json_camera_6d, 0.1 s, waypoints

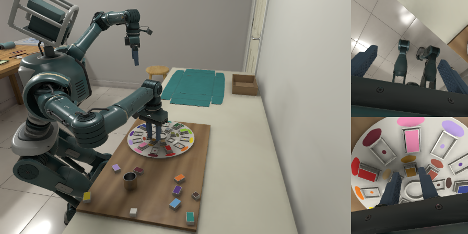R -87 78 1002, 0 87 48, -83 -27 48, 32. L -207 -295 1264, -1 87 48, 24 47 -85, 110. Base. Camera 607, 1 -87 -48
{"right": {"position": [-0.087, 0.078, 1.002], "rotation": [-0.550, 0.403, -0.731, -0.835, -0.270, 0.480], "gripper": 0.032}, "left": {"position": [-0.207, -0.295, 1.264], "rotation": [0.970, -0.112, 0.214, 0.241, 0.471, -0.848], "gripper": 0.110}, "base": [0.000, 0.000, 0.000]}

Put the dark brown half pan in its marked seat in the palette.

{"right": {"position": [-0.072, 0.089, 0.972], "rotation": [-0.543, 0.398, -0.739, -0.840, -0.269, 0.472], "gripper": 0.035}, "left": {"position": [-0.207, -0.295, 1.264], "rotation": [0.970, -0.112, 0.213, 0.241, 0.471, -0.848], "gripper": 0.110}, "base": [0.000, 0.000, 0.000]}
